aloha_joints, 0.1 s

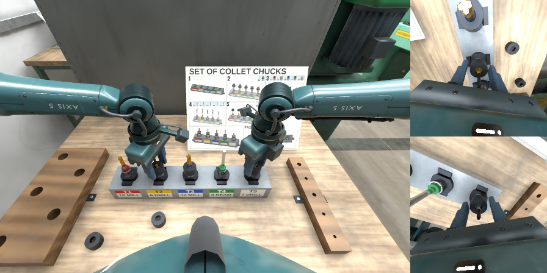R joints 99 40 -106 115 -88 78 -143, 400 -138 108, 0 -1 -100, 60 -80 0, 46. L joints 102 38 -110 115 -87 75 144, 398 133 106, 0 0 -100, -94 35 0, 46. Torso joints 430. Base. Head 0 44. Camera 111 0 502, 72 0 -69, 0 -100 0
[1.774, 0.671, -1.912, 2.002, -1.511, 1.311, 2.513, 0.42, 1.729, 0.694, -1.855, 1.999, -1.535, 1.360, -2.502, 0.42, 0.430, 0.000, 0.000, 0.000, 0.000, 0.767]

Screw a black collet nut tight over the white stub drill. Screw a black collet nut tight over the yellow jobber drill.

[1.771, 0.673, -1.909, 2.000, -1.509, 1.313, 2.865, 0.22, 1.717, 0.696, -1.841, 1.998, -1.537, 1.372, -2.853, 0.23, 0.430, 0.000, 0.000, 0.000, 0.000, 0.767]
